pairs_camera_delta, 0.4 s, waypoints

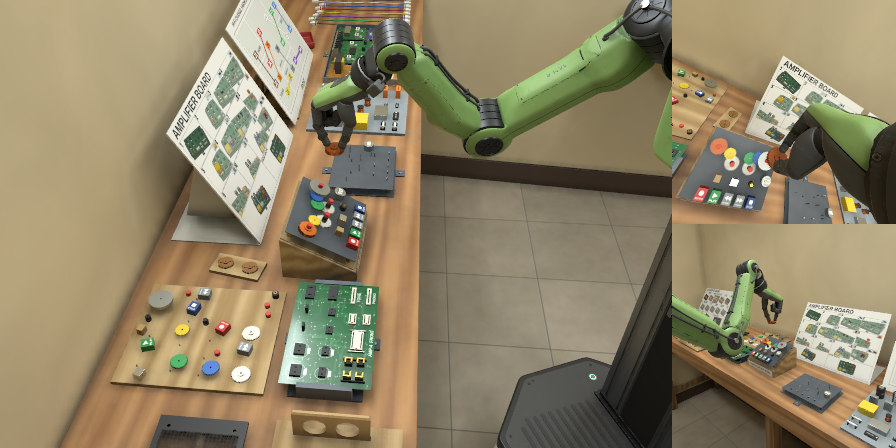R -4 -154 1200, 2 77 64, -93 -22 29, 6, tips 14 32 125, 15 61 126, 7 44 65, -10 43 57. Base. Camera 894, -2 -77 -64

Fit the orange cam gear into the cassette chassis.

position x=-1 y=+1 z=+0 rotation rx=-0.1 ry=-0.1 rz=-0.1 grip=-6 thumb thumb_x=+1 thumb_y=+8 thumb_z=-2 index index_x=+1 index_y=-8 index_z=-2 middle middle_x=+0 middle_y=+0 middle_z=+0 ring ring_x=+0 ring_y=+0 ring_z=+0 | base forward=-76 left=+0 turn_left=-0.4
